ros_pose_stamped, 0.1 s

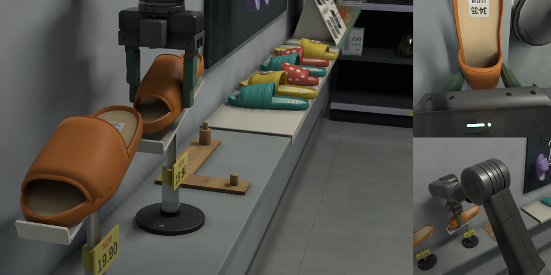R 546 -331 214, 0 0 -100, -76 65 0, 69. Camera 900 554 464, -41 -86 -31, -90 43 2
pose: {position: {x: 0.5459, y: -0.3315, z: 0.2137}, orientation: {x: 0.418, y: -0.908, z: 0.000, w: 0.001}}
gripper: {position: 0.0689}

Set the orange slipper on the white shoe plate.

pose: {position: {x: 0.5465, y: -0.3311, z: 0.2116}, orientation: {x: 0.430, y: -0.903, z: 0.007, w: -0.004}}
gripper: {position: 0.0659}
